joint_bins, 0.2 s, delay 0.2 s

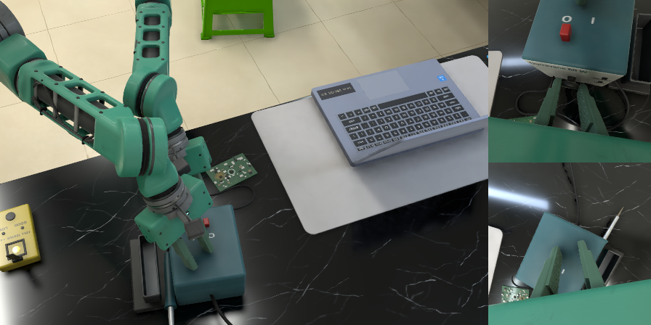R joints -20 34 9 56 155 87 -25, 669 3 94, 41 15 -90, 34 -94 0, 30. L joints -25 3 8 87 2 -76 25, 565 53 37, 63 3 -78, -31 -90 -29, 29. Torso joints 318. Base. Camera 1027 -147 920, -49 31 -82, 50 86 3

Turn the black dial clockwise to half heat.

128 128 128 128 128 128 128 73 117 134 124 118 97 124 137 52 128 128 128 128
